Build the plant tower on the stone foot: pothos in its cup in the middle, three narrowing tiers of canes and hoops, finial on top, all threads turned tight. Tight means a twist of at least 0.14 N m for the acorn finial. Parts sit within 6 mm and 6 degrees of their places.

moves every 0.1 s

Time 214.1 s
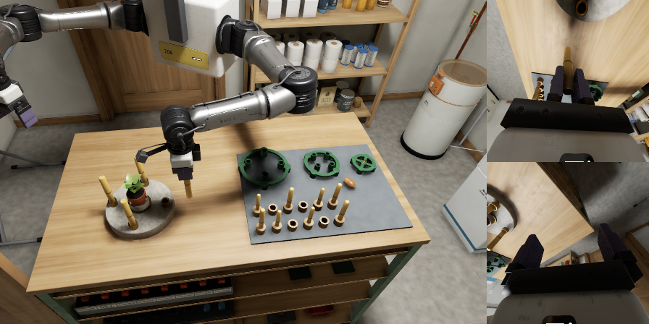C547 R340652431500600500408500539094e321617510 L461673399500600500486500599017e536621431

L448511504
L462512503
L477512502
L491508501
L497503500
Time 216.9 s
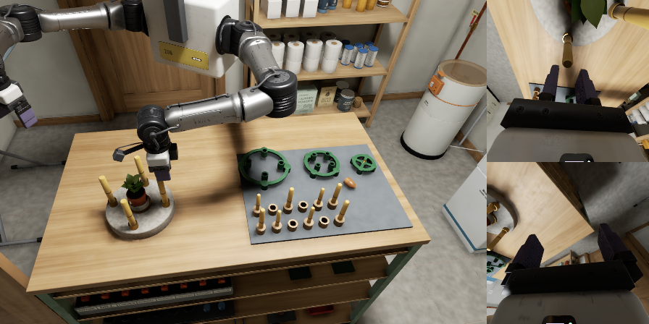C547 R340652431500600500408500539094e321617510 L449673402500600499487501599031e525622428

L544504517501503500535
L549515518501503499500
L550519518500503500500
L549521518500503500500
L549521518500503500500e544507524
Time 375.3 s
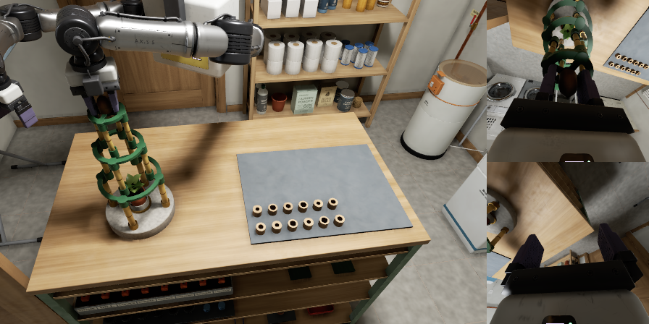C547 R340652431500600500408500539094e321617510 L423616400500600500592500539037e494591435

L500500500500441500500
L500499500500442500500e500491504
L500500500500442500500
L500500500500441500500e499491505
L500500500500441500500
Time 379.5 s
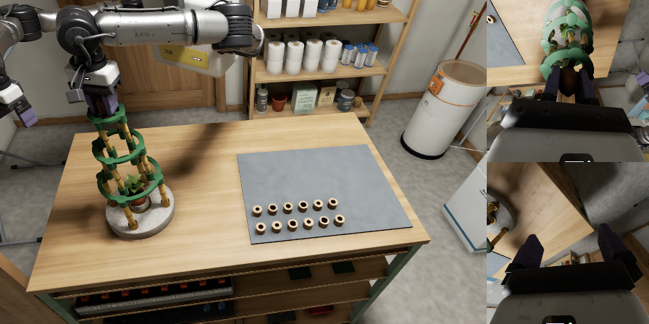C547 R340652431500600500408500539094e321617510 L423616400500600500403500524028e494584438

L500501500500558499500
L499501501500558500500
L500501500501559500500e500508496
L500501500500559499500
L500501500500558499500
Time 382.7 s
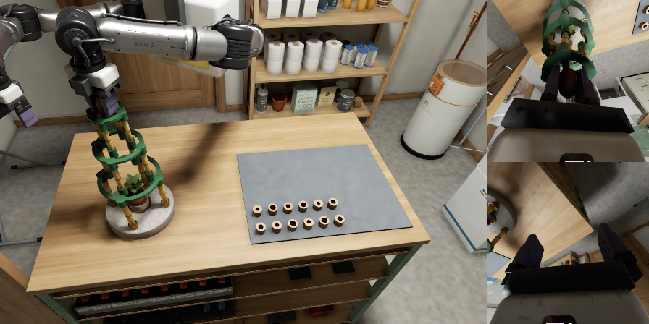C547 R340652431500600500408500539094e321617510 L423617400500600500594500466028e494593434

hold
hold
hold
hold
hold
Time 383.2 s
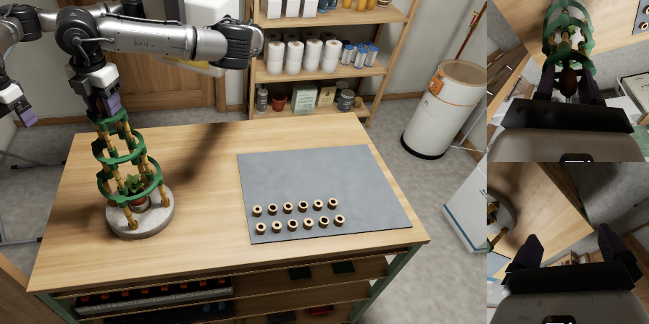C547 R340652431500600500408500539094e321617510 L423616400500600500594500466042e494593434

L500494500500500500518
L500484500
L501473501
L502467502e494478512
L509472507e505476512
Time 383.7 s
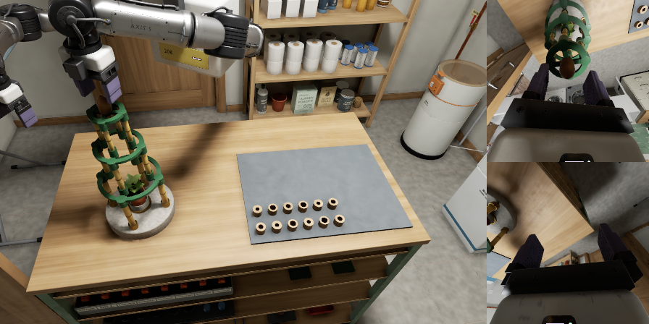C547 R340652431500600500408500539094e321617510 L424605401500600500594500466060e492588436

L519482514e523482507
L529494521e540486505
L536499526e549488506
L539501529e551494506
L539501529e549499505
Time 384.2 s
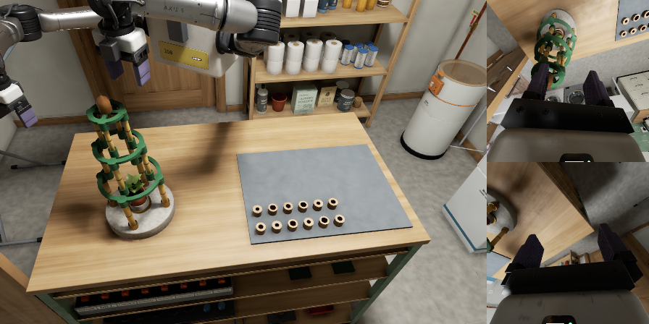C547 R340652431500600500408500539094e321617510 L440603413500600499594499466060e511581440

L533501525e540501505
L525501518e529501505
L515501512
hold
L501500501
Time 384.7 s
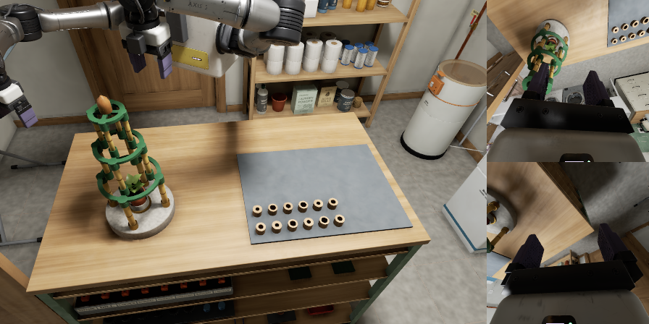C547 R340652431500600500408500539094e321617510 L449603420500600500594500466060e524581442

hold
hold
hold
hold
hold
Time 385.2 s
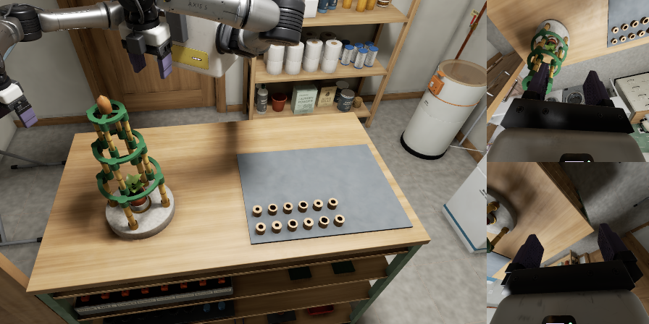C547 R340652431500600500408500539094e321617510 L449603420500600500594500466060e524581442

hold
hold
hold
hold
hold
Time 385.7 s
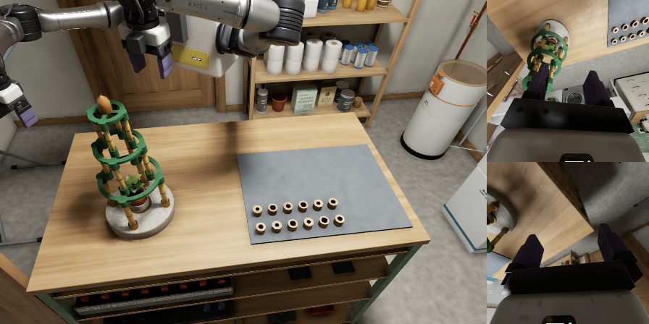C547 R340652431500600500408500539094e321617510 L449603420500600500594500466060e524581442

done
